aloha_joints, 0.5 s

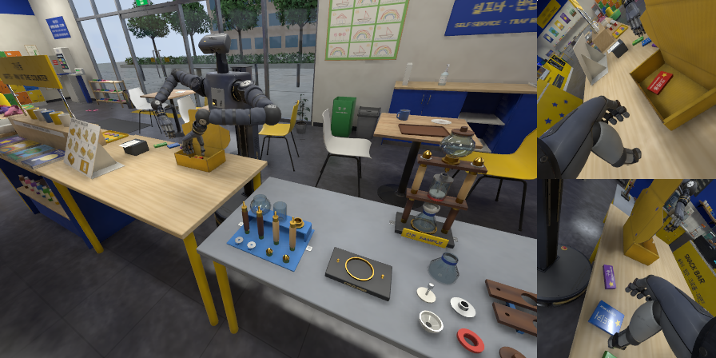R joints 37 104 -67 121 128 -47 -85, 302 -364 871, 0 0 -100, 19 98 0, 85, tips 15 -4 125, 21 97 126, 4 97 126, -12 98 122, -27 94 107. L joints 67 63 -69 111 102 -63 -37, 463 200 934, 0 0 -100, -21 98 0, 60, tips 15 -9 124, 21 -84 126, 4 -85 125, -13 -85 121, -28 -87 109. Torso joints 671. Base. Camera 1046 1179 1394, -65 -56 -51, -63 77 -4
[1.164, 1.107, -1.205, 1.938, 1.777, -1.095, -0.650, 0.63, 0.015, -0.009, 0.124, 0.021, -0.084, 0.126, 0.004, -0.085, 0.125, -0.013, -0.085, 0.121, -0.028, -0.087, 0.109, 0.647, 1.808, -1.165, 2.115, 2.242, -0.818, -1.481, 0.89, 0.015, -0.004, 0.125, 0.021, 0.097, 0.126, 0.004, 0.097, 0.126, -0.012, 0.098, 0.122, -0.027, 0.094, 0.107, 0.671, 0.000, 0.000, 0.000]

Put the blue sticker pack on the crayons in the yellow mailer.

[1.165, 1.106, -1.205, 1.936, 1.776, -1.095, -0.649, 0.63, 0.015, -0.010, 0.125, 0.021, -0.084, 0.126, 0.004, -0.084, 0.126, -0.013, -0.085, 0.121, -0.028, -0.087, 0.109, 0.619, 1.763, -1.205, 2.085, 2.217, -0.763, -1.504, 0.77, 0.015, 0.007, 0.127, 0.021, 0.092, 0.127, 0.004, 0.094, 0.126, -0.012, 0.096, 0.122, -0.028, 0.096, 0.106, 0.671, 0.000, 0.000, 0.000]
